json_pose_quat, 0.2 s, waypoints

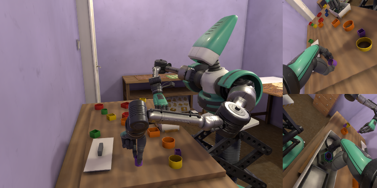R 369 -34 876, 0 -1 -100, -4 100 -1, 39, tips 15 17 124, 24 71 125, 7 71 125, -10 42 56, -22 42 51. L 587 381 904, 1 -1 -100, 0 100 -1, 20, tips 15 -28 124, 24 -63 125, 7 -63 125, -10 -42 56, -22 -41 51. Base. Camera 681 980 1282, -18 -95 -24, -98 19 -3
{"right": {"position": [0.369, -0.034, 0.876], "rotation": [0.002, -0.020, 1.000, -0.003], "gripper": 0.039, "thumb": [0.015, 0.017, 0.124], "index": [0.024, 0.071, 0.125], "middle": [0.007, 0.071, 0.125], "ring": [-0.010, 0.042, 0.056], "little": [-0.022, 0.042, 0.051]}, "left": {"position": [0.587, 0.381, 0.904], "rotation": [0.003, 0.000, 1.000, -0.003], "gripper": 0.020, "thumb": [0.015, -0.028, 0.124], "index": [0.024, -0.063, 0.125], "middle": [0.007, -0.063, 0.125], "ring": [-0.010, -0.042, 0.056], "little": [-0.022, -0.041, 0.051]}, "base": [0.000, 0.000, 0.000]}

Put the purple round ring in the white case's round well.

{"right": {"position": [0.369, -0.034, 0.883], "gripper": 0.044, "thumb": [0.015, 0.016, 0.124], "index": [0.024, 0.075, 0.125], "middle": [0.007, 0.074, 0.125], "ring": [-0.011, 0.042, 0.057], "little": [-0.021, 0.042, 0.051]}, "left": {"position": [0.586, 0.381, 0.920], "gripper": 0.005, "thumb": [0.016, -0.039, 0.121], "index": [0.023, -0.058, 0.124], "middle": [0.006, -0.058, 0.123], "ring": [-0.011, -0.043, 0.056], "little": [-0.021, -0.041, 0.051]}}
